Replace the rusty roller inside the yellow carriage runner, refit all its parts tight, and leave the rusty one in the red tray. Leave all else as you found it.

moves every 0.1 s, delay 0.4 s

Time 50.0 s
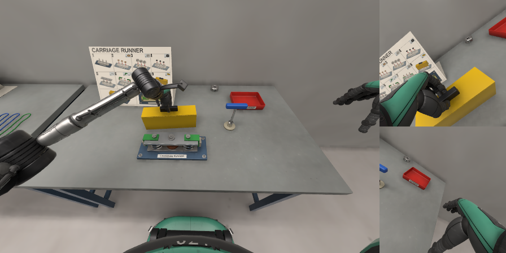C549 R622567321500600500517500599096t515488623i521606624m504606625r487607622l472604602e622562225 L476594360505600505498506400015t516469624i521439627m504440625r488441622l472445609e405563283

Lt499503500m500496500l500490500
Ll501494500
Ll501496500
L500497500i500501500
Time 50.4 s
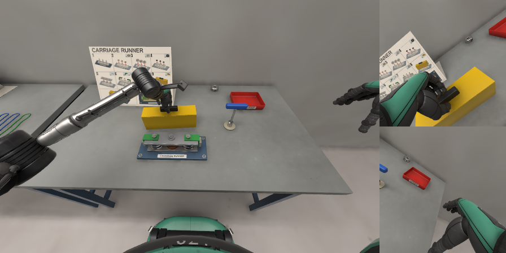C549 R622567321500600500517500599096t515488623i521606624m504606625r487607622l472604602e622562225 L476594360505600505498505400032t515477624i521430626m504431625r488431622l471433609e405563283

L500489500
L503482500
L510478499
L521478498
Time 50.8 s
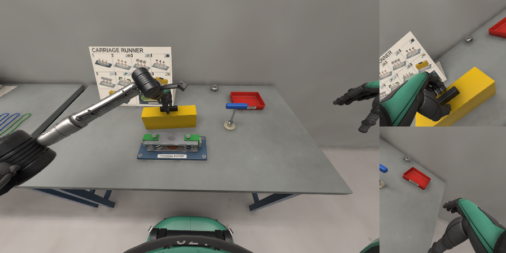C549 R622567321500600500517500599096t515488623i521606624m504606625r487607622l472604602e622562225 L476593360505600505498505400033t515477624i521429626m504430625r488429622l472427609e405563283

L537484497499500501500
L547489497
L551491497499500501500
L551491497499500501500
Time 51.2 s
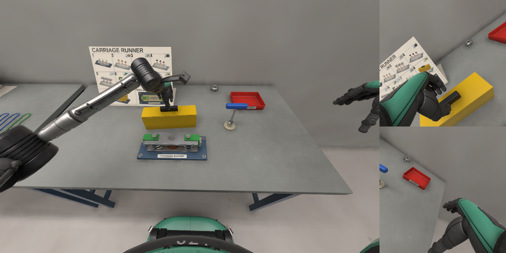C549 R622567321500600500517500599096t515488623i521606624m504606625r487607622l472604602e622562225 L481585360506600505498506400032t515477624i521430626m504430625r488429622l473427609e409561287

L551490496500500502500
L550491496e544488513
L551492496499500501500e545487510
L551494497e547488507
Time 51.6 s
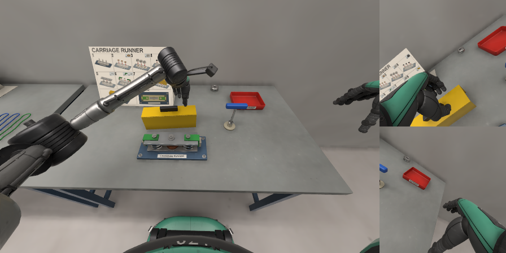C549 R622567320500600500517500599096t515488623i521606624m504606625r487607622l472604602e622562225 L502581359504600503498503400032t515477624i521430626m504430625r488429622l473427609e426559295

L551498496e547489503
L551500496500500501500e544481501
L550501496e544471501
L545502497500499500500e539470498
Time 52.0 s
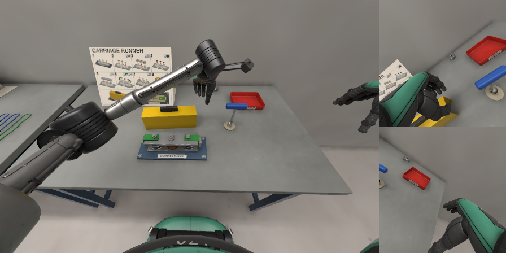C549 R622567321500600500517500599096t515488623i521606624m504606625r487607622l472604602e622562225 L523578357502600502498502400032t515477624i521430626m504430625r488429622l473427609e446554299

L533501498500499500500e530476496
L520500499e519484496
L508500500
L502500500
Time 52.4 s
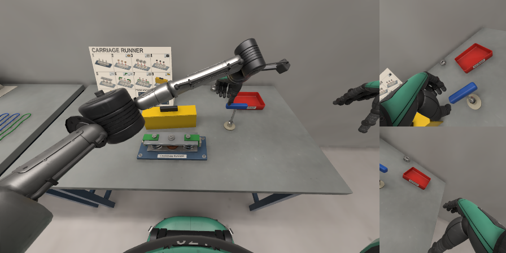C549 R622567321500600500517500599096t515488623i521606624m504606625r487607622l472604602e622562225 L545579355500600501499501400032t515477624i521430626m504430625r488429622l473427609e465544299

hold
L500499500
hold
hold
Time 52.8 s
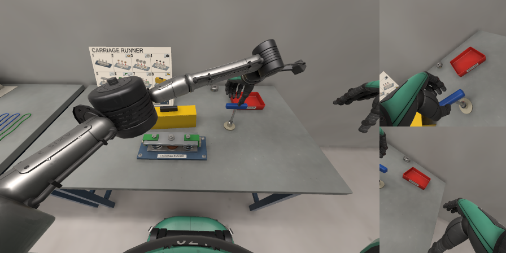C549 R622567321500600500517500599096t515488623i521606624m504606625r487607622l472604602e622562225 L550579355500600501499501400032t515477624i521430626m504430625r488429622l473427609e470540298

hold
L500499500
hold
L500499500
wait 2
L500503500
L501508500e500499500
L502513500e499496500
L501514500e497496500
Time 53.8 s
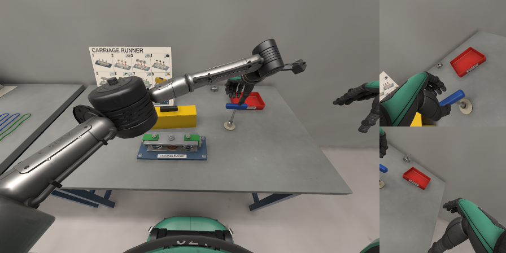C549 R622567321500600500517500599096t515488623i521606624m504606625r487607622l472604602e622562225 L550579355500600501499501400032t515477624i521430626m504430625r488429622l473427609e470540298

L500514500e498499500
L499512500e497500500
L499507500e498500500
L500502500e499499500
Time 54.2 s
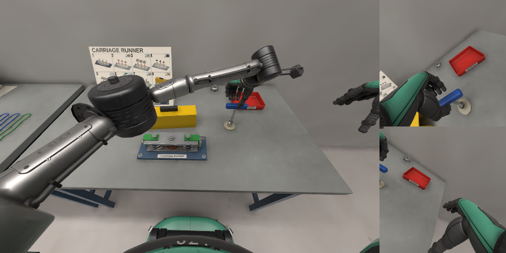C549 R622567321500600500517500599096t515488623i521606624m504606625r487607622l472604602e622562225 L551584355500600501499501400032t515477624i521430626m504430625r488429622l473427609e470539298

hold
Lt500498500i500503500m500502500r500502500l500501500
Lt500495500i500506500m500505500r500505500l500505500
Lt500495500r500505500
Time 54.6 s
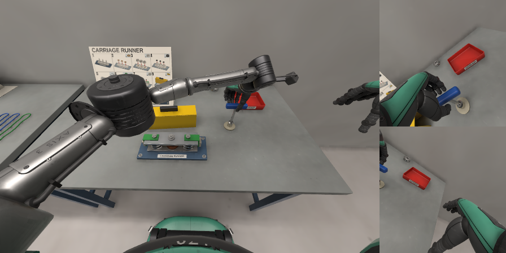C549 R622567320500600500517500599096t515488623i521606624m504606625r487607622l472604602e622562225 L551587355500600501499501400032t515477624i521430626m504430625r488429622l473427609e470539298

Lt500495500i500506500m500505500r500505500l500505500
Lt500496500i500506500m500505500r500505500l500505500
Lt500496500i500506500m500505500r500505500l500505500
Lt500501500i500507500m500505500r500506500l500505500
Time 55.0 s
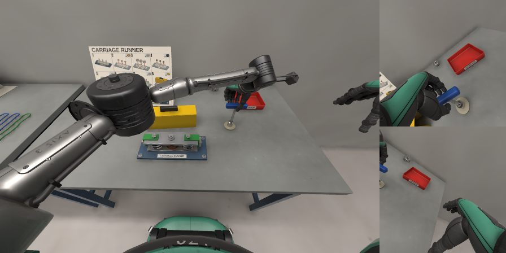C549 R622567320500600500517500599096t515488623i521606624m504606625r487607622l472604602e622562225 L551587355500600501499501400024t515473624i521435626m504434625r488433622l472431609e470539298

Li500501499m500505500r500506500l500505500
Lt501490497i499506498m500501499r500506500l500507500
Lt502477493i499509496m500502498r500502499
Lt503467488i499515494m500504497r500503499
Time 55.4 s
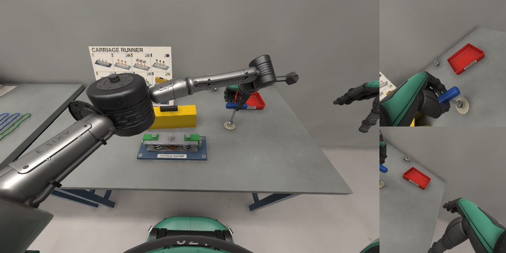C549 R622567320500600500517500599096t515488623i521606624m504606625r487607622l472604602e622562225 L551587355500600501499501400017t515472625i521440626m504439626r488439622l472437609e470539298

L500494500t502470489i499516494m500506498r500504498
L500487500i499517493r501504499l501502499
L497481498i499518493m501506497r501504498
L493478495m501506497
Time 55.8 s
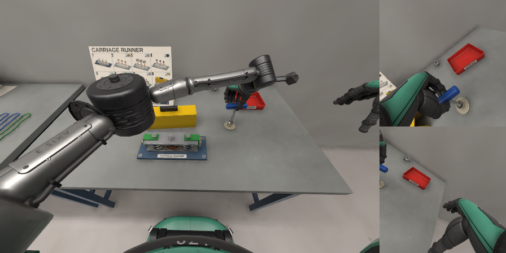C549 R622567320500600500517500599096t515488623i521606624m504606625r487607622l472604602e622562225 L551587355500600501499501400015t516470624i521440626m504440625r487441622l472443609e470539298

L481474490e475482508
L469470483t501472489r500503499l499499500e460477510
L462468478e454480508
L460467475e456485505
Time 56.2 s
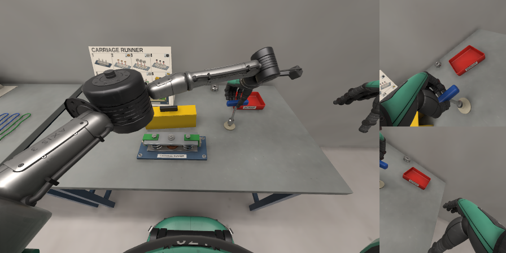C549 R622567320500600500517500599096t515488623i521606624m504606625r487607622l472604602e622562224 L549580354500600501499501400014t516469624i521440626m504440625r488442622l473444609e468536299

L458470474e456489502
L457475474e455491499
L455483473e453495496
L452493471e452501493
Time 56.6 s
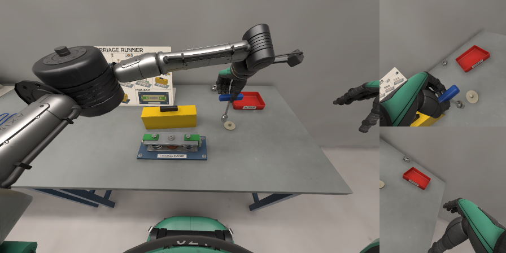C549 R622567320500600500517500599096t515488623i521606624m504606625r487607622l472604602e622562224 L535567346501600502499502400014t516469624i521440626m504440625r487442622l472443609e450528303

L451499471t500472489m500505498l501500500e450502489
L452500471
L462503477
L475507485
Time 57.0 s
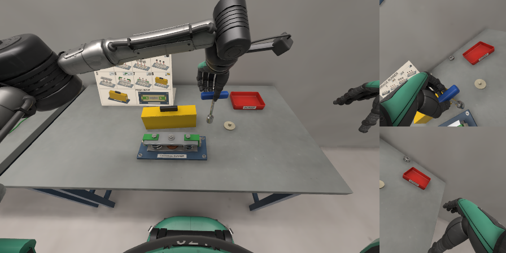C549 R622567320500600500517500599096t515488623i521606624m504606625r487607622l472604602e622562224 L516560334501600502499502400014t516469624i521440626m504440625r487442622l472443609e430526301

L488507493
hold
hold
hold
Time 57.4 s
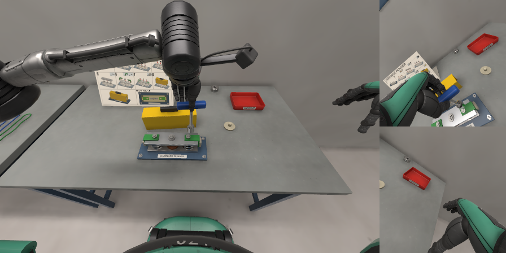C549 R622567321500600500517500599096t515488623i521606624m504606625r487607622l472604602e622563225 L500562325501600502499502400014t516469624i521440626m504440625r487442622l473443609e414528296

L500499499500502500500t499472489r501504498
L500500499500504499500
L500501499500507499500
L500502498500509499500
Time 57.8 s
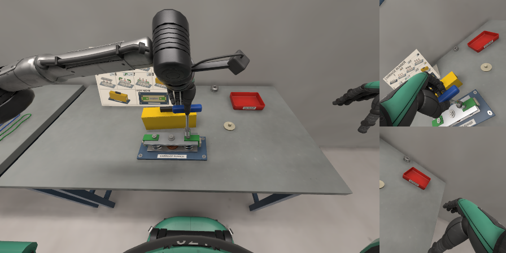C549 R622567321500600500517500599096t515488623i521606624m504606625r487607622l472604602e622563224 L498563324500600501499501400014t516469624i521440626m504440625r487442622l473443609e413529296

L500501498500507499500
L500501499500505499500
L500503500
L500505500
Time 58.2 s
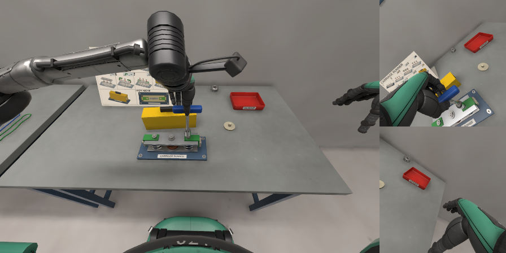C549 R622567321500600500517500599096t515488623i521606624m504606625r487607622l472604602e622563224 L499564324501600501489501401014t516469624i521440626m504440625r488442622l473443609e411530294

L500504499
hold
hold
hold
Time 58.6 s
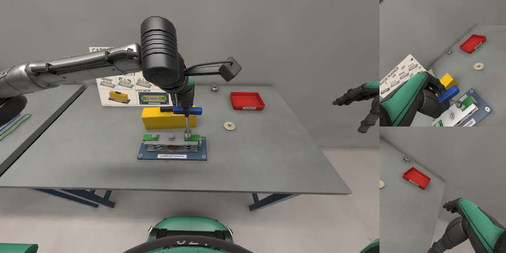C549 R622567321500600500517500599096t515488623i521606624m504606625r487607622l472604602e622563225 L499565324502600501485501401014t516469624i521440626m504440625r488442622l473443609e409531294

L500499500
hold
L500501501
L500502500
L500504500
L500505500t498473489r500503499
L500504499
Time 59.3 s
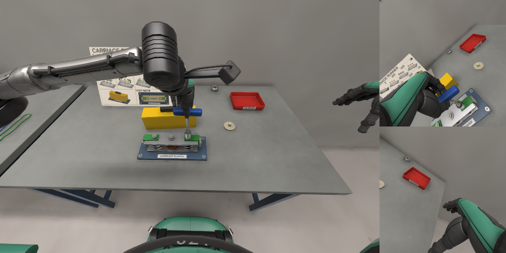C549 R622567321500600500517500599096t515488623i521606624m504606625r487607622l472604602e622563225 L499566324502600501485501401014t516469624i521440626m504440625r488442622l473443609e409531294

hold
hold
L500499500
L500499500500498500500
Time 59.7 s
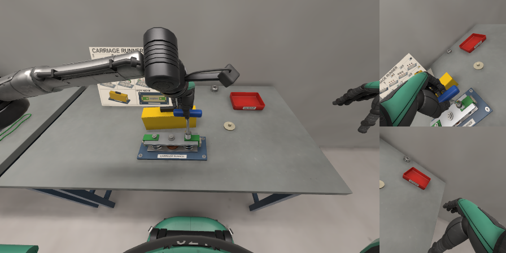C549 R622567321500600500517500599096t515488623i521606624m504606625r487607622l472604602e622563225 L499568324502600501485501401014t515469624i521440626m504440625r487442622l473443609e409532294

L500499500500487500500
L500500500500475500500e521495511
L501500500500469500500e528487513
L501500500500467500500t501472489i499515494m500504498r501505498e529476511
L500500500500466500500t504470489i500511496m500504499e529469508
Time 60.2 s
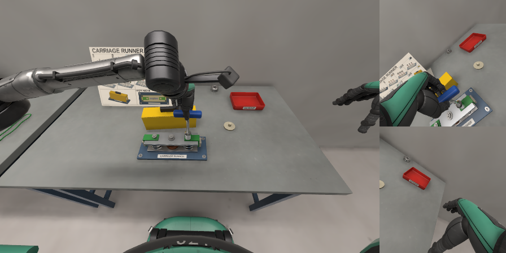C549 R622567321500600500517500599096t515488623i521606624m504606625r487607622l472604602e622563225 L499568324502600501488501401014t515469624i521440626m504440625r487441622l473443609e411532295

L500500499500466500500t508469489i500507497m500502499e531467505
L500500499500466500500t510468489i500506498l499507498e530467502
L500500499500468500500l498507498e529470500
L500500500500479500500i499510496m501504499
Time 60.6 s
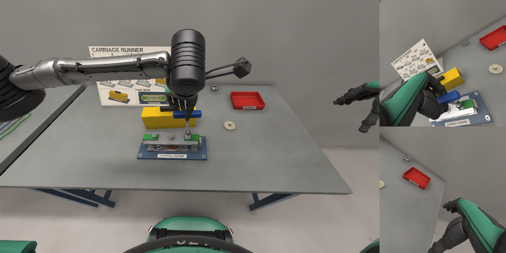C549 R622567320500600500517500599096t515488623i521606624m504606625r487607622l472604602e622562224 L499567324502600502532501405014t508473624i520446624m504441625r487438623l473436610e422523299

L500500500500492500500t503473489i499517493m501506498l499501500
Le501496499
hold
hold
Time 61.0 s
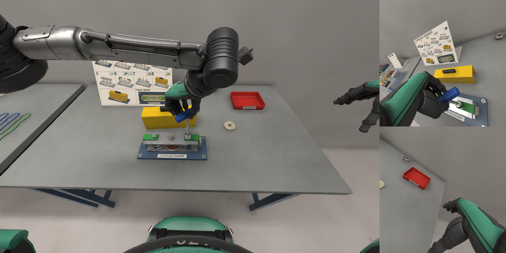C549 R622567320500600500517500599096t515488623i521606624m504606625r487607622l472604602e622562225 L499567323500600502570501429014t515469624i521439626m504439625r488440622l472442608e433512299

Li498516494m500505498l501501500
hold
hold
hold
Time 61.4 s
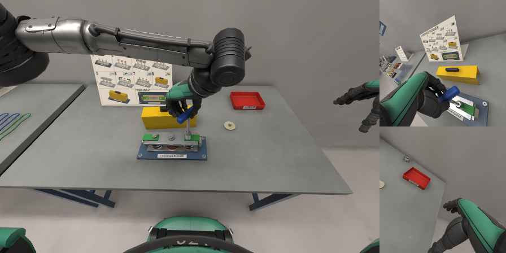C549 R622567321500600500517500599096t515488623i521606624m504606625r487607622l472604602e622562225 L499568324501600502572501431014t515469624i522440626m504440625r488441622l472442609e433511299

L500500500
hold
hold
Lt501479493i500513496m500504499r500503499
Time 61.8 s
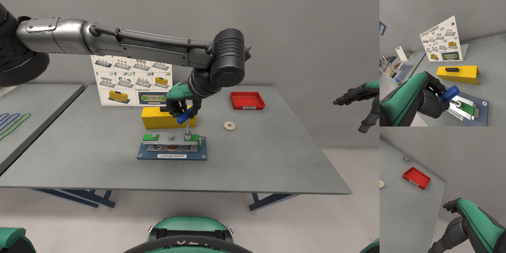C549 R622567321500600500517500599096t515488623i521606624m504606625r487607622l472604602e622562224 L499568324500600502572501431014t515469624i520440626m504440625r488441622l472442609e433511299

Lt500493498i500505499m500501500r500501500
Lt500501500i500499500m500499500r500499500l500499500
Lt500501500m500499500r500499500l500498500
Lt500501500i500498500m500498500r500498500l500497500
Lt500501500i500498500m500497500r500497500l500497500
Lt500505499i500494499m500494499r500493500l500493500
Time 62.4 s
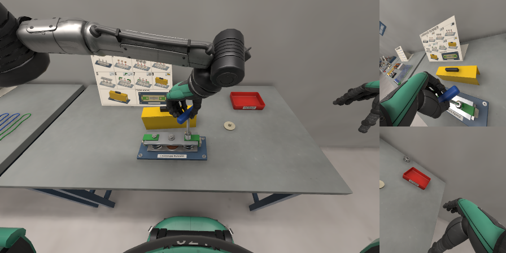C549 R622567321500600500517500599096t515488623i521606624m504606625r487607622l472604602e622562225 L499568324500600502572501431016t515471625i521439626m504439626r487441622l473442609e433511299

Li500494499r500492500l500490500
Lt500503500m500496500
Li500498500
L501500501500499500500t500501500i500498500m500497500r500497500l500496501
L507500511499496500500t500501500m500497500e512492499
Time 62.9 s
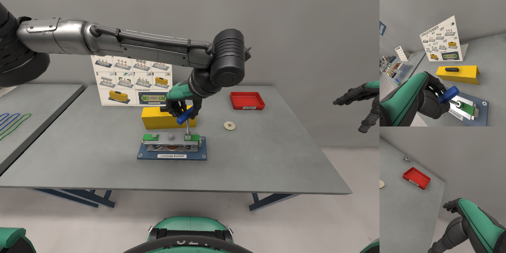C549 R622567321500600500517500599096t515488623i521606624m504606625r487607622l472604602e622562225 L499568324501600502572501431024t515474624i521435626m504435625r487435622l473436609e433511299

L512500521498494501500t500502500i500498500m500497500l500497500e522485498
L505500521498495501500t500504500i500496500m500496500r500496500l500496500e516483496
L494499516500499500500t500503500i500497500m500497500r500497500l500497500e499484494
R499500499 L485499513501503499500t501506500i500494500m500495500r500494500l500494500e487491495
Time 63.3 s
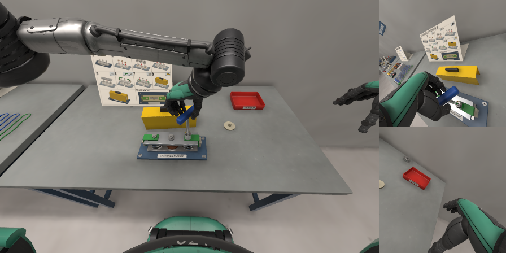C549 R622567321500600500517500599096t515488623i521606624m504606625r487607622l472604602e622563225 L500568324501600502573501432030t515476624i521431625m504431625r487430622l472428609e435510299

L482498513500506499500t501503500i500498500m500498500r500498499l500498500e482496496
L480499513500508500500t501507500i500494500m500493500r500494499l500494500
L477500511500508500500t500502500i500498500m500497500r500498500l500498500
L476500503500508500500t500508500i500492500m500492500r500492500l500493500
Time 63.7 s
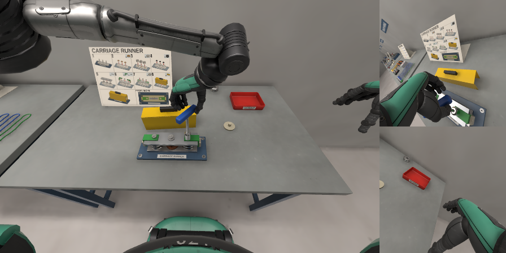C549 R622567321500600500517500599096t515488623i521606624m504606625r487607622l472604602e622562224 L501569332499600500576500436037t514480624i521427625m504427625r487426622l472424609e438505297

L477499494501508500500t499503500i500497500m500498500r500497500l500498500
L482499485501508500500t499508500i500493500m500493500r500493500l500493500
L490499478500508500500t499504500i500498500m500498500r500498500l500497500
L502499476500508500500t499509499i500492500m500492500r500492500l501496500e493494494
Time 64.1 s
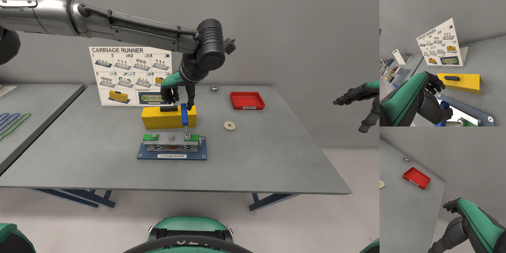C549 R622567320500600500517500599096t515488623i521606624m504606625r487607622l472604602e622562224 L491568337500600500568500427051t516488624i521422625m504421625r487421622l472419609e426504295

L513500479500508500500t499505499i500497500m500497500r500497500l500498499
L524500488499508501500t499510499i500492500m500492500r500492500l500493498
L530499498499508500500t499509499
L530499510500508500500
